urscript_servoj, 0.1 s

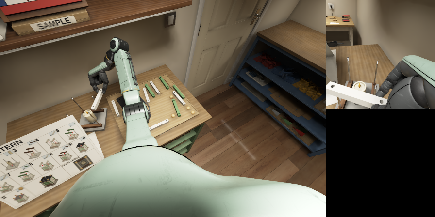R joints 2 49 68 48 -112 -35, 683 141 208, -40 20 -90, 46 89 -1, 3, tips 20 41 148, 22 72 150, 8 54 76, -14 52 67. Torso joints 664. Base. Camera 97 -23 781, 52 -18 -83, -33 -95 0
servoj([0.0347, 0.8472, 1.1830, 0.8441, -1.9543, -0.6023])
rq_move(248)
set_thumb([0.020, 0.041, 0.148])
set_index([0.022, 0.072, 0.150])
set_middle([0.008, 0.054, 0.076])
set_ring([-0.014, 0.052, 0.067])
set_torso([0.664])
set_base([0.000, 0.000, 0.0000])

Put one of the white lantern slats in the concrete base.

servoj([-0.0326, 0.9235, 1.0596, 0.8459, -1.9778, -0.6863])
rq_move(254)
set_thumb([0.022, 0.056, 0.144])
set_index([0.024, 0.058, 0.145])
set_middle([0.008, 0.054, 0.075])
set_base([0.000, 0.000, 0.0002])
